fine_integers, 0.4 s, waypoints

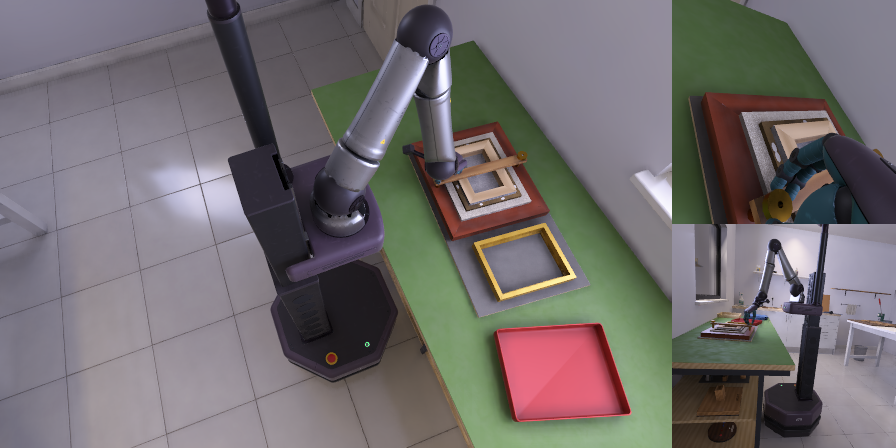R 413 92 918, 0 -1 -100, 80 60 -1, 22, tips 13 28 124, 24 64 125, 6 64 125, -10 42 56, -22 42 51. Base. Camera -82 -456 1989, 12 43 -90, 94 -35 -4
41327,9207,91846,13960,28065,-170,2153,1286,2755,12449,2383,6424,12502,596,6393,12532,-1015,4243,5593,-2204,4183,5074,0,0,0

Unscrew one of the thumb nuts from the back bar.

41307,9264,91855,-199,31428,-9,720,1587,4783,11851,2282,5614,12280,547,5572,12194,-1028,4260,5580,-2127,4086,5147,0,46,4
